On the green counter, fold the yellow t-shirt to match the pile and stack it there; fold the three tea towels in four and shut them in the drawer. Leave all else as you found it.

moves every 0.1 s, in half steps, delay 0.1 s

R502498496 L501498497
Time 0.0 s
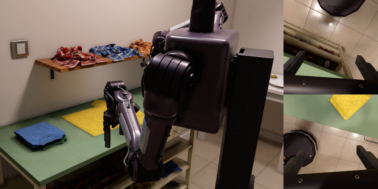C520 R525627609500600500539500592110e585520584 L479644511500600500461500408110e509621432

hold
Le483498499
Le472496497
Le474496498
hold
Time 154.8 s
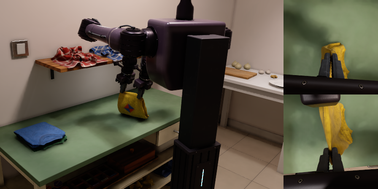C520 R504639631482594528567490574006e569548654 L478639654482594528567491574004e444542587

R523460495497496499500e523448502 L519460492496496498500
R519458497497498499500e526456502 L518458495496498498500
R519464500497498499500 L516466495496498498500
R517470503497496499500 L511470495496496498500
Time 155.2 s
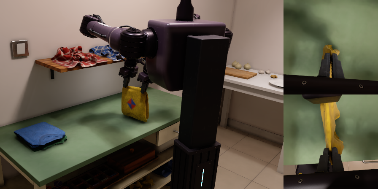C520 R508630630481595526565492576006e573536655 L482630653482595525565492576004e445539588

R515474505496494498500 L507474496496494498500e509476503
R512478507498488497500 L505478497497488495500e512470504
R511482509498482497500 L503480493495482492500e511472502
R509482511498478497500 L501482490495478489500e505474497
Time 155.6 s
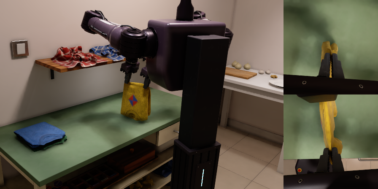C520 R511624631482596523560493579006e579533656 L484625652483596522561493579004e447534588

R510482512497476495500 L498482489495476489500e504474495
R510484515497476495500 L498484489493476490500e504478495
R508484516498476497500 L496484491493478490500e498488494
R508486516498478497500 L495486489495478489500e497486492
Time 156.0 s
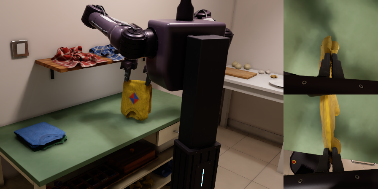C520 R514621635481597517545493589006e587531656 L484621651488598515545492589004e447528587

R508488516498478494500 L496488486494476487500e497484492
R508490516498476494500 L496490486494476487500e496492493
R507490517497476495500 L495490489495478489500e491504494
R507494517497476495500 L497494488493478490500e489512495
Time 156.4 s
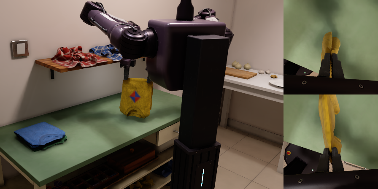C520 R515618639482598512529493596006e592529656 L483619649495599509528493596004e446525585

R507496517498476497500 L500496488495476489500e489512495
R507498517501476497500 L500496488498474489500
R506498520502476496500 L501498487502474489500
R506498520502474496500 L505500485503474491500
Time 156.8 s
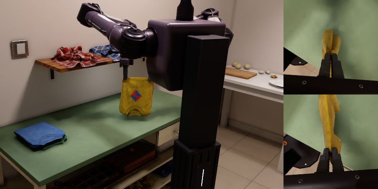C520 R516618643483598507510494599006e596529656 L482618647502600506510494599003e443527582

R502498521503474498500 L506498484503476491500
R503498522503474498500 L508498483503476491500
R501498523502474496500 L510500482504474488500
R501498523501474497500 L511500483504474488500
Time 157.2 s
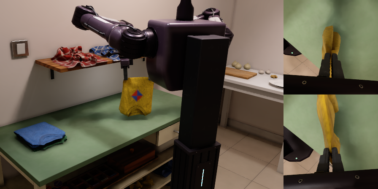C520 R517618648484599506490492599006e598528656 L483618644508599509490492599003e438529578

R502498521502474499500 L510498482503474491500
R502498518503474498500e496490498 L511498483503474491500
R502498513503474498500 L510498486503474491500
R501500509502474496500 L506498491502474489500
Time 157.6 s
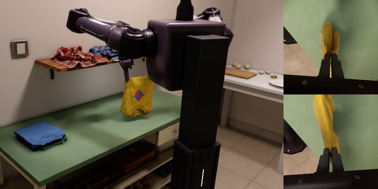C520 R517617654485599504471492595006e598527656 L485618640514598514470490595003e433533572

R502500506502476496500 L504498495503476491500
R501498502502484499500 L502500496503484493500
hold
hold
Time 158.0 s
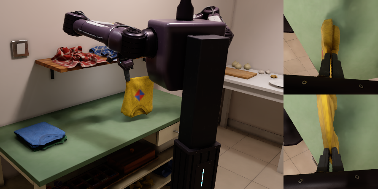C520 R517618655487599503455491589006e597526656 L486618639517597519453491588003e430535569

hold
hold
hold
hold
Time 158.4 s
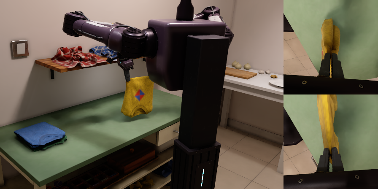C520 R517617655486599503455491589006e597526656 L486618639518597519453491588003e430536568

hold
R501500497
hold
hold
hold
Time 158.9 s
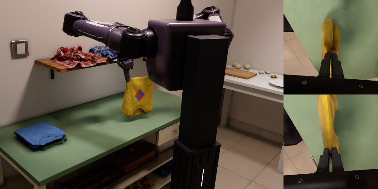C520 R517618655486599503455491589006e597526656 L486618639518597519453491588003e430536568

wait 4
B499504502
B497512506
B495522510
B493530514
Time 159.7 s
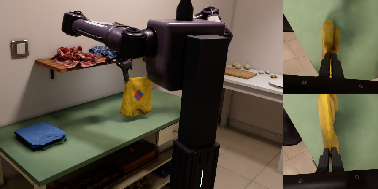C520 R514618653486599503454491588006e595526654 L483618637517597519452491588003e428536566

R492496491 B491537518
B489544522
B488550525
B486554527
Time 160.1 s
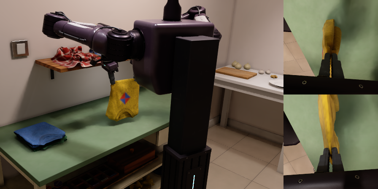C520 R493618638486599502449491585006e576526646 L463618620516597520447491584003e414536548

B485558528
B485561529
B484562530
B484562531
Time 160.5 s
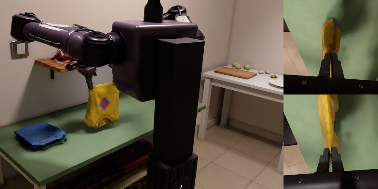C520 R465618615486599501441491581006e548526630 L437618594514597521440491580003e395536519

B484561530
B485558529
B486554527
B488550525
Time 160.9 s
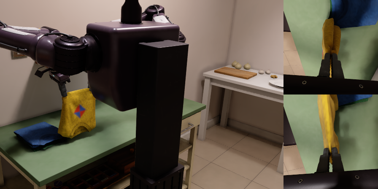C520 R438617587486599500434491575006e520526610 L412618564513597523433491574003e378536485

B489545521
B491538518
B493530515
B495522511
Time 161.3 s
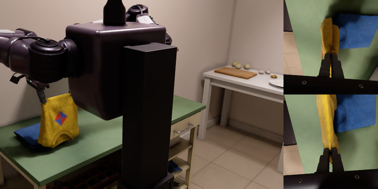C520 R421617567486599499430491570006e500526594 L397618542511596524428491569003e367536460

B497514507
hold
hold
hold
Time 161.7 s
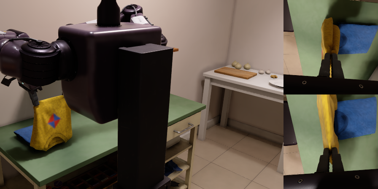C520 R417618561486599499428491569006e493526588 L393618536511597524427491568003e363536451

hold
hold
hold
hold
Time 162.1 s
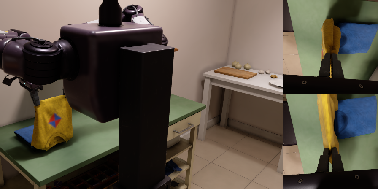C520 R418618562486599498428491569006e493526588 L394618537510597524427491568003e363536451

hold
hold
hold
hold
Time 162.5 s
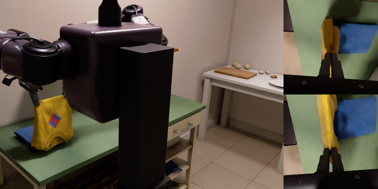C520 R417618562486599499428491569006e493526588 L393618537510597524427491568003e363536451

hold
hold
hold
R502502499502500499500 L502502499
R500504500 L501504497
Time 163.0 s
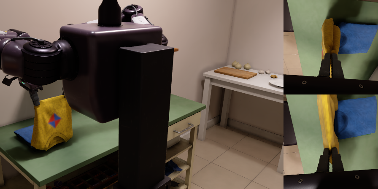C520 R417618562486599499428491569006e493526588 L393618537510597524427491568003e363536451

R499508498503498498500 L499506498503498501500
R496510498 L496510498
R496512498504498499500 L498514497
R496514498504498499500 L496514498502498499500
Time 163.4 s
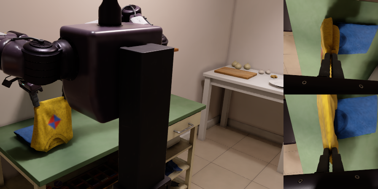C520 R417619562487599500428491569006e491527588 L393620537510596525427490567003e363537451

R496514501503500498500 L496514498
R494514502503500498500 L496514501503498501500
R495512503504498499500 L495512503
R494512506506498501500 L495510503504500502500
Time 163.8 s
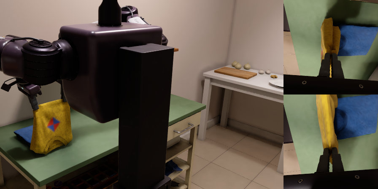C520 R415623562489599503428490568006e487528587 L392623537510596526426490567003e363539450

R491512508506500501500 L493510507504500502500
R488512510506500501500 L489512509504500502500
R484510513506500501500 L485510514504500502500
R484510515506500501500 L484510515504498502500
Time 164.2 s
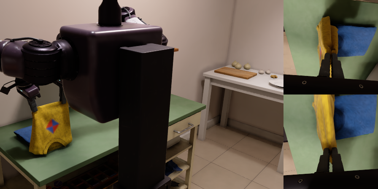C520 R413626564488599507427487567006e484529586 L389626538509595528426487566003e362540450

R482512517506500501500 L481512515504498502500
R483512518506500501500 L480512518504500502500
R482512519506500501500 L480512518504500502500
R480512520506500501500 L479512519504498502500
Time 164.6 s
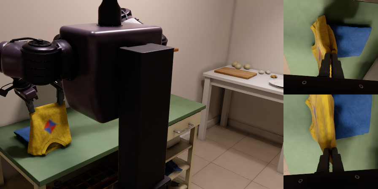C520 R408629568488599511427484567006e481531585 L385629543507595531426484566003e362542452

R479512519506500501500 L480512520504498502500
R480512518506500501500e474504486 L480512520504500502500
R482514519506500501500 L480514518504500502500e503506515
R483514518506500501500 L482514517504500502500e503504515
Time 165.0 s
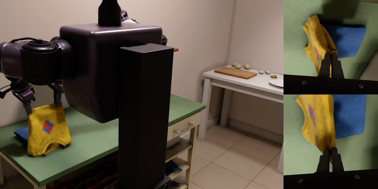C520 R404632573488598514428481566006e476532583 L380632547506594533426482565003e363544454

R482516517506500501500 L482516517505498504500
R482516517507500503500 L482518517505498504500
R483518518 L480518518
R482520519504500502500 L482518519504500502500
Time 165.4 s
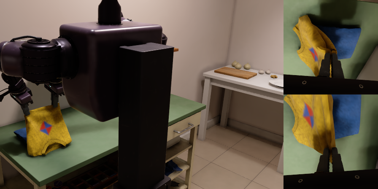C520 R399636577487597518428478566006e472534581 L375636551504593536426478564003e363546456

R482520519505500504500 L482520519505500504500
R482522517507500503500 L479520519503498505500
R482520519507500503500 L480522518503498505500
R482522519 L483522518505500504500
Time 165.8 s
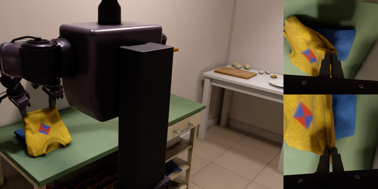C520 R394641581485597522428475565006e469537579 L371641556502592538426475563003e364549459

R482522519504500502500 L480522518505500504500
R482522519505500504500 L480522518503498505500
R480522518507500503500 L482522517502498503500
R483520518507500503500 L483520518502498503500
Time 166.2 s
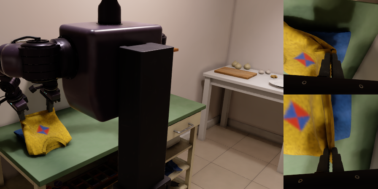C520 R390646586484596525429471564006e465542577 L366646560499591541427471562003e365552463

R484520515505500504500e486536490 L482520517505500504500
R485520517504500502500e488538489 L482518517505500504500e509512521
R484518515504500502500 L485518514
R484516515504500502500 L485516517502498503500
